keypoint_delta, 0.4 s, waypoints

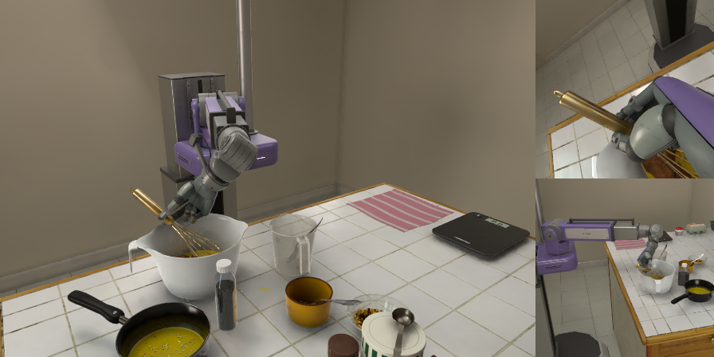R -239 387 808, -76 47 -45, -10 60 79, 12, tips 14 34 122, 23 62 123, 6 61 122, -8 29 64, -17 31 57. Camera 537, 0 35 94, 100 1 0

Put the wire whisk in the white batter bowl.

R500503500500509509503494490t503521491i498489497m500491496r500500499l501500501
